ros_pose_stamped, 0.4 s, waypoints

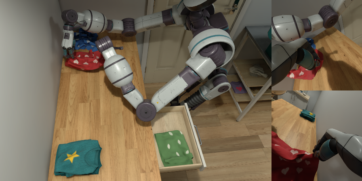R 894 -36 986, 2 7 -100, 25 97 7, 0, tips 20 49 152, 31 59 154, 4 61 153. L 658 -33 979, 2 -6 -100, -13 99 -6, 0, tips 21 -48 153, 29 -67 155, 7 -58 152. Base. Camera 595 1064 2019, -9 -61 -79, -100 7 5
right_pose: {position: {x: 0.8938, y: -0.0358, z: 0.9856}, orientation: {x: 0.125, y: 0.992, z: 0.034, w: 0.004}}
right_gripper: {position: 0.0000}
right_thumb: {thumb_x: 0.0204, thumb_y: 0.0490, thumb_z: 0.1517}
right_index: {index_x: 0.0309, index_y: 0.0586, index_z: 0.1536}
right_middle: {middle_x: 0.0044, middle_y: 0.0605, middle_z: 0.1532}
left_pose: {position: {x: 0.6584, y: -0.0328, z: 0.9788}, orientation: {x: -0.064, y: 0.997, z: -0.031, w: 0.007}}
left_gripper: {position: 0.0000}
left_thumb: {thumb_x: 0.0213, thumb_y: -0.0482, thumb_z: 0.1528}
left_index: {index_x: 0.0286, index_y: -0.0667, index_z: 0.1554}
left_middle: {middle_x: 0.0067, middle_y: -0.0578, middle_z: 0.1515}
base: {forward: 0.0000, left: 0.0000, turn_left: 0.000}

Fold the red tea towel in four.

right_pose: {position: {x: 0.8844, y: -0.0335, z: 1.0340}, orientation: {x: 0.108, y: 0.992, z: 0.068, w: 0.006}}
right_thumb: {thumb_x: 0.0258, thumb_y: 0.0791, thumb_z: 0.1379}
right_index: {index_x: 0.0276, index_y: 0.0381, index_z: 0.1430}
right_middle: {middle_x: 0.0065, middle_y: 0.0511, middle_z: 0.1479}
left_pose: {position: {x: 0.6351, y: -0.0414, z: 1.0317}, orientation: {x: -0.067, y: 0.995, z: -0.067, w: 0.007}}
left_thumb: {thumb_x: 0.0258, thumb_y: -0.0826, thumb_z: 0.1368}
left_index: {index_x: 0.0288, index_y: -0.0405, index_z: 0.1432}
left_middle: {middle_x: 0.0069, middle_y: -0.0522, middle_z: 0.1483}
base: {forward: -0.0001, left: 0.0000, turn_left: 0.000}
